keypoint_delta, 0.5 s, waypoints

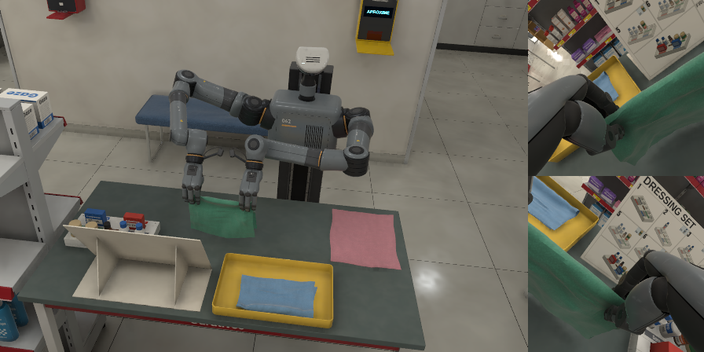R -200 1034 1397, 0 100 -1, -12 -1 -99, 0, tips 17 35 123, 24 49 124, 6 49 125, -13 48 120. L -20 1034 1376, -1 100 2, 12 -2 99, 0, tips 17 -45 120, 25 -58 124, 6 -56 124, -13 -52 121. Base. Camera 1200, 2 55 84, 100 -4 0

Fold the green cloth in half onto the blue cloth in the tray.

R547499482499501497499500497t504532485i499482491m500490495r500500501 L547501481499500500499500500t503478489i499516494m500507496r500499500 B500500500
